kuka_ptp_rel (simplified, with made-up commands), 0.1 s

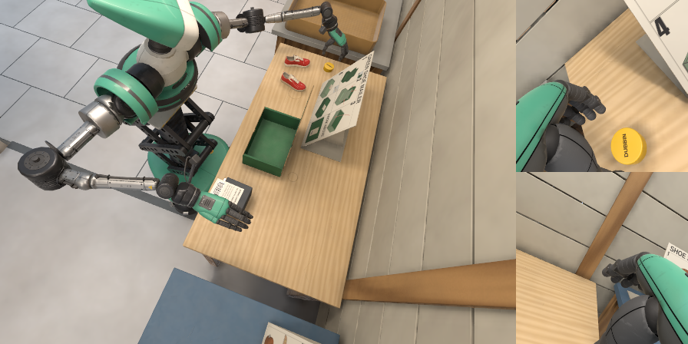R joints 48 97 -36 123 56 -27 54, 555 -330 1021, 48 20 -85, 87 0 49, 96, tips 15 -12 123, 21 106 124, 4 106 125, -13 107 122, -28 104 102. L joints 50 64 -8 54 67 -70 -23, 540 661 893, -2 -1 -100, -99 -13 2, 72, tips 15 -3 124, 21 -90 126, 4 -90 125, -12 -91 122, -28 -93 108. Torso joints 197. Base. Camera 677 -530 1840, -14 40 -91, 87 48 8

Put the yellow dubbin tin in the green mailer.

R: PTP_REL {A1 0.01, A2 -0.03, A3 0.02, A4 0.02, A5 -0.03, A6 -0.05, A7 0.01}
L: PTP_REL {A1 0.31, A2 -0.16, A3 -0.11, A4 -0.29, A5 -0.16, A6 0.01, A7 -0.13}
L: GRIP(72.3)
